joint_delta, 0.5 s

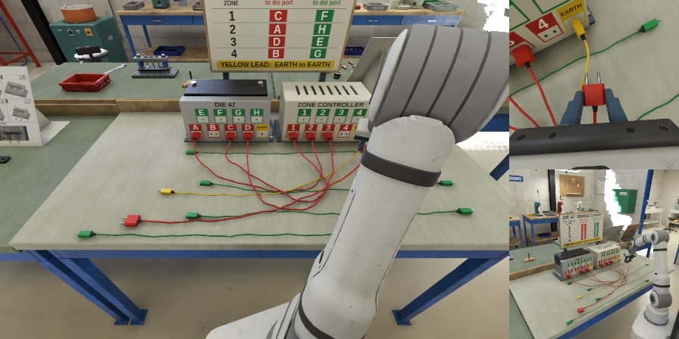R joints 46 16 106 5 33 -10, 467 -407 88, 32 -27 -91, -63 -78 0, 33. Torso joints 353. Base. Camera 3 125 550, 70 -22 -68, -30 -95 0

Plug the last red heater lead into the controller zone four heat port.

R477579384604561263467 B500500500
